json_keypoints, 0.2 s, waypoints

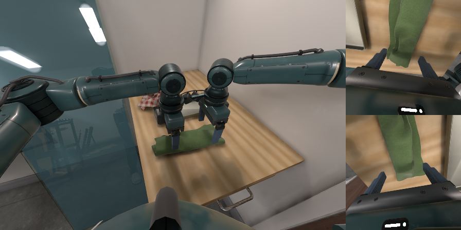R 439 -141 889, -1 0 -100, 98 22 -1, 100. L 415 -9 888, 0 0 -100, -98 -21 0, 86. Base. Head -2 42. Camera 113 -3 1251, 74 -3 -67, -4 -100 0
{"right": {"points": [440.1, -140.0, 1008.9, 380.8, -153.7, 889.3, 497.8, -127.5, 888.4]}, "left": {"points": [414.9, -9.5, 1008.4, 363.0, -20.3, 888.5, 466.1, 2.2, 888.3]}, "base": [0.0, 0.0, 0.000], "head": [-0.037, 0.731]}

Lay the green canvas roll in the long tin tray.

{"right": {"points": [439.2, -140.0, 988.9, 380.8, -154.0, 868.9, 497.8, -127.1, 868.8]}, "left": {"points": [415.0, -9.5, 988.4, 361.6, -20.9, 868.6, 467.5, 2.8, 868.3]}, "base": [0.1, -0.3, 0.000], "head": [-0.042, 0.731]}
